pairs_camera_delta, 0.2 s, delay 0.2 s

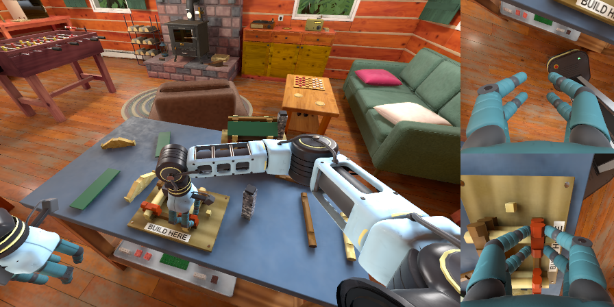R -129 188 556, -1 75 66, -26 64 -73, 17, tips 19 -16 130, 19 17 131, -19 17 131, -19 -16 130. L -352 238 380, 0 74 67, 100 -1 1, 31, tips 18 24 131, 19 -23 131, -19 -24 131, -19 24 131. Base. Head -23 42. Camera 571, 0 -74 -67

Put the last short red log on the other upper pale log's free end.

R: position x=+0 y=-1 z=-1 grip=+13 thumb thumb_x=+0 thumb_y=-8 thumb_z=+0 index index_x=+0 index_y=+7 index_z=+0 middle middle_x=+0 middle_y=+7 middle_z=+0 ring ring_x=+0 ring_y=-7 ring_z=+0 | L: position x=+0 y=+0 z=+0 grip=+1 thumb thumb_x=+0 thumb_y=+0 thumb_z=+0 index index_x=+0 index_y=+0 index_z=+0 middle middle_x=+0 middle_y=+0 middle_z=+0 ring ring_x=+0 ring_y=+1 ring_z=+0 | base forward=+0 left=+0 turn_left=+0.0
